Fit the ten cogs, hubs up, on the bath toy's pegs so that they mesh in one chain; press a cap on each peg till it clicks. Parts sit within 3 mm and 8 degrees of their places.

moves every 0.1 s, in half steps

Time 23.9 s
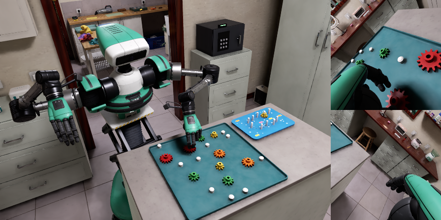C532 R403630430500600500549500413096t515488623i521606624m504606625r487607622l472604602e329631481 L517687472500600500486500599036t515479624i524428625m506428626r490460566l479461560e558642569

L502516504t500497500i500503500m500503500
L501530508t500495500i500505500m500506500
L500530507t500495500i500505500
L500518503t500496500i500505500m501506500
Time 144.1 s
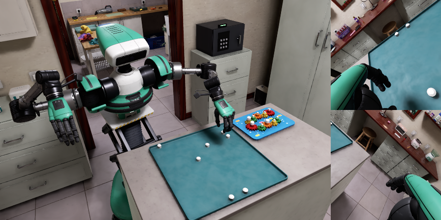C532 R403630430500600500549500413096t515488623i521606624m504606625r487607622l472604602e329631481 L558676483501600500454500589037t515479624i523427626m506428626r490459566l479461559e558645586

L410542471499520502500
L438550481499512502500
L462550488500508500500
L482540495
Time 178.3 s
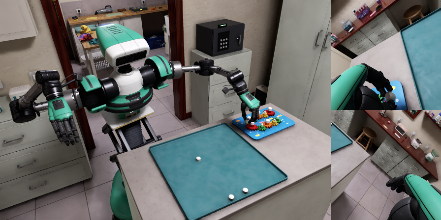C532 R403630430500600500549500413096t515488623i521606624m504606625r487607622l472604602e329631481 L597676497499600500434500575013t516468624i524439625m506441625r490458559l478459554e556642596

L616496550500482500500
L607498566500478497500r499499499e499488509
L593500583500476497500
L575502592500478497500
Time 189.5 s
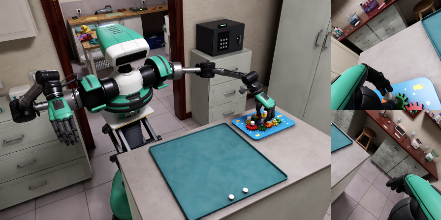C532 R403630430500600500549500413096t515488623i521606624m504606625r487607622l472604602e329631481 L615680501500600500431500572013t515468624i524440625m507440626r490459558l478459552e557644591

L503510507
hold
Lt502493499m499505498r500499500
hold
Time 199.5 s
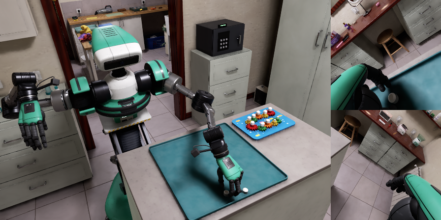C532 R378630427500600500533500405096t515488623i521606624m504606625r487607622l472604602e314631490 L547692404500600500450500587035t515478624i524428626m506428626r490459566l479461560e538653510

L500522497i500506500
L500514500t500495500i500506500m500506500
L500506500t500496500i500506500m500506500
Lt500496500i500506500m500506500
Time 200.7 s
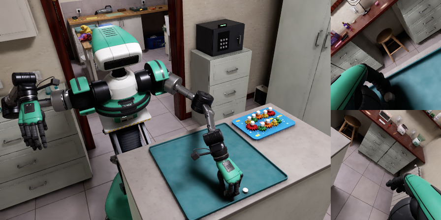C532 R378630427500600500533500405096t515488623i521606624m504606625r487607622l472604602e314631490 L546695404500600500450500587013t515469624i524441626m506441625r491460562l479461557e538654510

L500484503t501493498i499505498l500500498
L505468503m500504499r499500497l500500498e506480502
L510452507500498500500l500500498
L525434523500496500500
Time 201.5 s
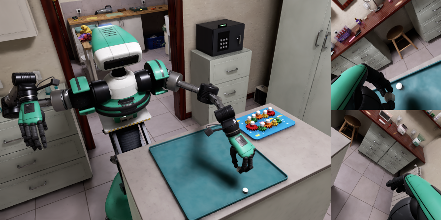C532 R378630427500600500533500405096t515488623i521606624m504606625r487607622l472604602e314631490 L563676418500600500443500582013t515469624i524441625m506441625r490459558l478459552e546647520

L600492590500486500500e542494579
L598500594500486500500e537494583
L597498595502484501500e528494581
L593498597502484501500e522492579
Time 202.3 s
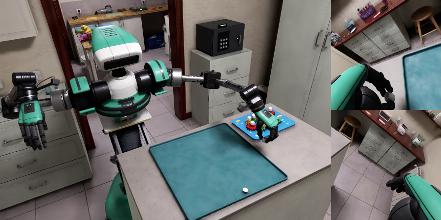C532 R378630427500600500533500405096t515488623i521606624m504606625r487607622l472604602e314631490 L602675459500600500427500568013t515469624i524441625m506441625r490459558l478459552e557644553

L580500608500484500500
L578498611500486500500
L575498612500486500500
L572500612500486500500
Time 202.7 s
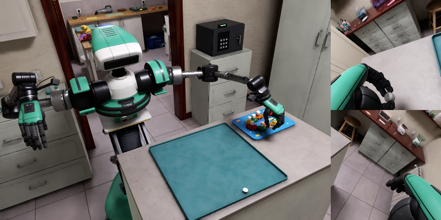C532 R378630427500600500533500405096t515488623i521606624m504606625r487607622l472604602e314631490 L618676482500600500420500560013t515469624i524441625m506441625r490459558l478459552e557640568

L568500612500486500500
L562504603500486500500
L553510591500488500500
L542516572502492501500
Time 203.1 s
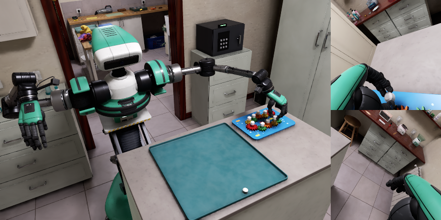C532 R378630427500600500533500405096t515488623i521606624m504606625r487607622l472604602e314631490 L631677503500600500415500552013t515469624i524441625m506441625r490459558l478459552e554635579

L531520554503494500500
L520520531501496498500
L508518516
L504510505500498500500
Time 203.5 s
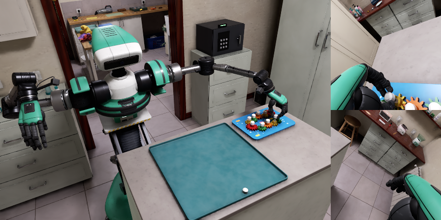C532 R378630427500600500533500405096t515488623i521606624m504606625r487607622l472604602e314631490 L634681509500600500414500550013t515469624i524441625m506441625r490459558l478459552e554634582

hold
hold
hold
L499508502
L499516502
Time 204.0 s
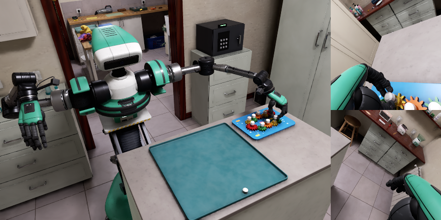C532 R378630427500600500533500405096t515488623i521606624m504606625r487607622l472604602e314631490 L634682509500600501413500550013t515469624i524441625m506441625r490459558l478459552e554634581

L499518502
L500514500
L500512500
L498510499
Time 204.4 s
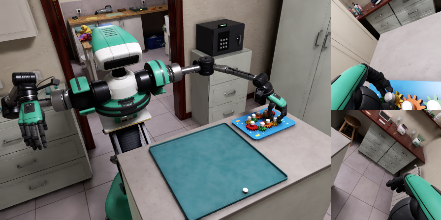C532 R378630427500600500533500405096t515488623i521606624m504606625r487607622l472604602e314631490 L634685509500600501413500550013t515469624i524441625m506441625r490459558l478459552e554634582

hold
hold
L500500500
hold
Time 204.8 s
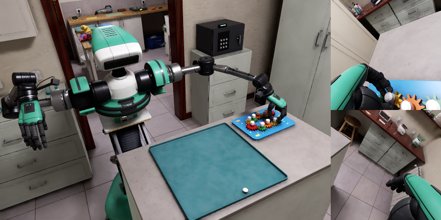C532 R378630427500600500533500405096t515488623i521606624m504606625r487607622l472604602e314631490 L634686509500600500413500550013t515469624i524441625m506441625r490459558l478459552e554634582

Lt501490498m500505498r500499500
L500502500t502482494i498509497m499509495
L499504502t503473490i498513495m499513493
L499510502r500499499l500499499
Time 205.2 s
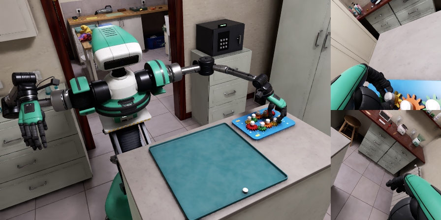C532 R378630427500600500533500405096t515488623i521606624m504606625r487607622l472604602e314631490 L634686509500600500413500550011t515468624i524442625m506442625r490458558l478459552e554634582

L500516500
L500518500
L500520500m500512495r500499499
L500520500
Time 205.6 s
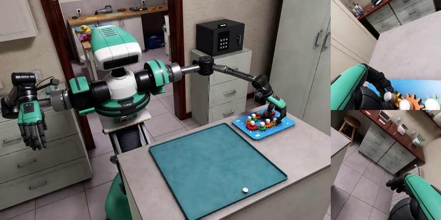C532 R377630427500600500533500405096t515488623i521606624m504606625r487607622l472604602e314631490 L634687509501600500413501550010t516467624i525443625m506442625r490457556l478458551e553634582

L500518500
L500508500
L500500500
L501496498
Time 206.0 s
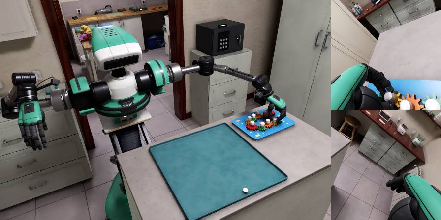C532 R378630427500600500533500405096t515488623i521606624m504606625r487607622l472604602e314631490 L634686509500600500413500550011t516468624i525443625m507442625r490457556l478458551e553634582

L498492499
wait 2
L500494500
hold
Lt502480493i497509497m499510495
L500496500t500493498i499503499m500503498
L500498500t500501500i500499500m500499500
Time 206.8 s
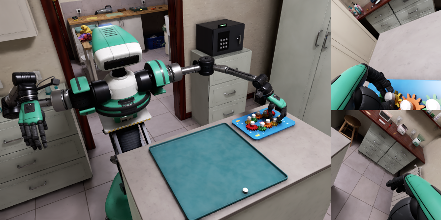C532 R378629427500600500533500405096t515488623i521606624m504606625r487607622l472604602e314631490 L634686509500600501413500550012t516468624i525442625m507441625r490457556l478458551e553634582

L500496500t500501500m500499500
L498490499t500501500i500498500m500498500
L498476499t500501500i500498500m500498500
L497464498t500504500i500494500m500493500r500501501l500501501
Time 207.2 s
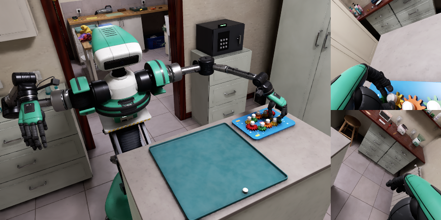C532 R378630427500600500533500405096t515488623i521606624m504606625r487607622l472604602e314631490 L634683509500600500413500550017t516471624i525439625m507438625r490457556l478458551e553634582

L485460480500502500500t500510500i500489500m500489500r500500503
L469464454500504500500t500507500i499490500r500501504l501503503
L452474427500508500500l501502505
L438482407500510500500r500503504
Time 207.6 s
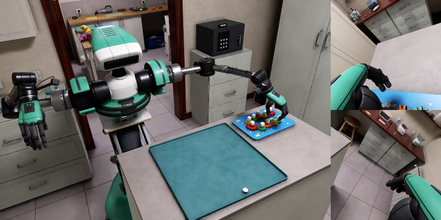C532 R378630427500600500533500405096t515488623i521606624m504606625r487607622l472604602e314631490 L628677500500600500415500552035t516478624i524428625m507428625r490458560l479461555e554635579

L431490397500510500500t499500500r500502504l500500503
L429496393500510500500r500501505l500500503e513522448
L430498392500510500500r500500502
L430498392500510500500r500500502
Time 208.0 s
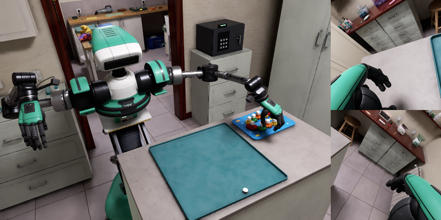C532 R378630427500600500533500405096t515488623i521606624m504606625r487607622l472604602e314631490 L614675478500600500419500558036t515478624i524428625m507428625r490460565l478461559e557640568

L428502390500510500500
L428500390500512500500
L429500393500512500500
L429498393500510500500
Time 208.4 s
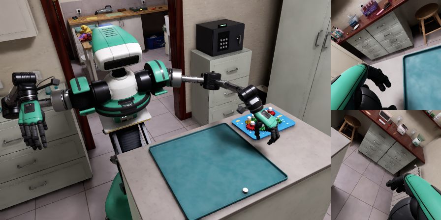C532 R378630427500600500533500405096t515488623i521606624m504606625r487607622l472604602e314631490 L597676453500600501424500565036t515478624i524428625m507428625r490460566l478461559e557645552

L429500393500510500500
L428500390500510500500
L430500392498510499500e471498409
L429500393498510499500
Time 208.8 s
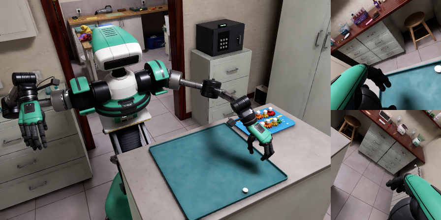C532 R378630427500600500533500405096t515488623i521606624m504606625r487607622l472604602e314631490 L582676430500600501429500571036t515478624i524428625m507428625r490460566l478461559e552647532

L430502394498510499500
L431512397500510500500
L442528412498510499500
L454544430498508499500
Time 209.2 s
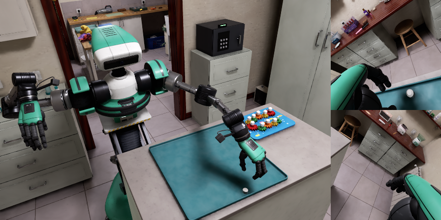C532 R378630427500600500533500405096t515488623i521606624m504606625r487607622l472604602e313631490 L569680410500600501435500576036t515478624i524428625m507428625r490460566l478461559e542646513

L472552456
L484550474497502500500
L495540489
L498526496
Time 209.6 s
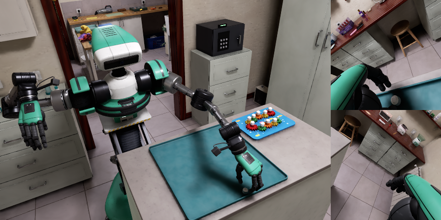C532 R378630427500600500533500405096t515488623i521606624m504606625r487607622l472604602e313631490 L565688405500600500436500577036t515478624i524428625m507428625r490460566l478461559e537649508

hold
hold
hold
L502500501
L502502501
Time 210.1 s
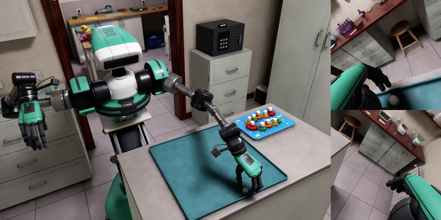C532 R378630427500600500533500405096t515488623i521606624m504606625r487607622l472604602e313631490 L565690405500600500436500577036t515478624i524428625m507428625r490460566l478461559e537649508

L498508506
L493514510
L491516513
L488510516
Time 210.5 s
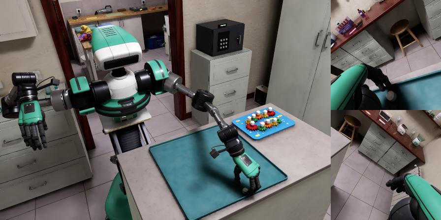C532 R378630427500600500533500405096t515488623i521606624m504606625r487607622l472604602e313631490 L564692407500600500436500577036t515478624i524428625m507428625r490460566l478461559e538651510

L481504523e522506525
L475500532e526504533
L475498532
L480498525
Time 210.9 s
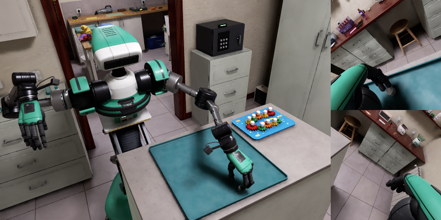C532 R378629427500600500533500405096t515488623i521606624m504606625r487607622l472604602e314631490 L560692412500600499436501576036t515478624i524428625m507428625r490460566l478461559e543653516

L491498509
L505494493
L512492484
L514492483
